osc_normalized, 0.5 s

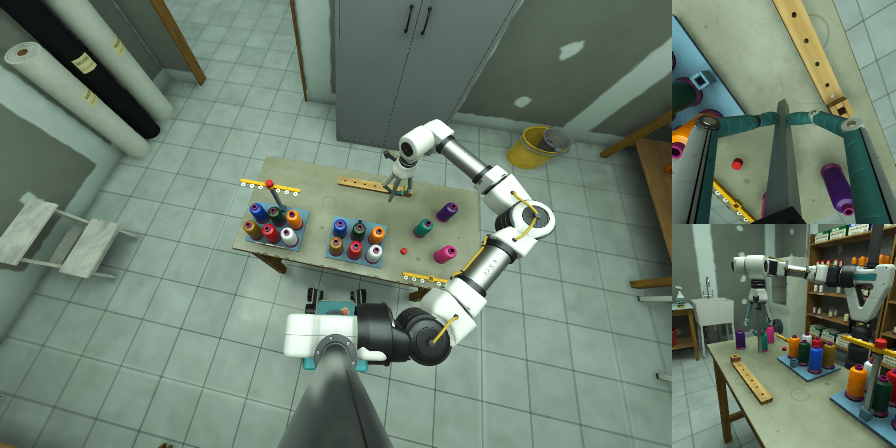R 568 -231 165, 1 -1 -100, 34 -94 1, 11, tips 0 -13 198, 9 5 198, -11 6 199. Base. Camera 76 -8 1033, 36 2 -93, 3 -100 -1

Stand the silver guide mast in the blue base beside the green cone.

[-0.405, 0.535, 0.041, 0.000, 0.000, 0.000, 1.00, 0.000, 0.000, 0.000, 0.000, 0.000, 0.000, 0.005, -0.008, 0.000, 0.000, 0.000, 0.000]
